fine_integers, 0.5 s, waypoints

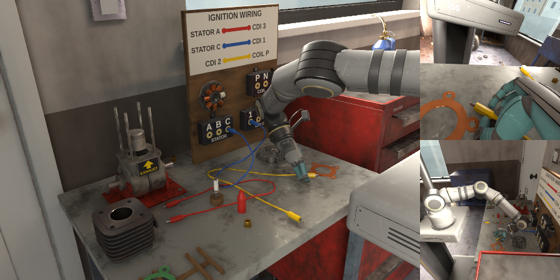R 401 -7 -2, -32 -33 -89, -72 69 0, 10, tips 15 24 90, 15 55 91, 5 36 62. Base. Camera -74 629 440, 75 -53 -39, -59 -81 -5
40099,-748,-243,10562,-24778,2546,967,1523,2353,9010,1503,5511,9116,537,3649,6210,0,0,0

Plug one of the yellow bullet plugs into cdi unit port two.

40020,-763,-183,10663,-24713,2576,270,1448,2825,9060,1542,5016,9177,451,3654,6227,-1,1,0
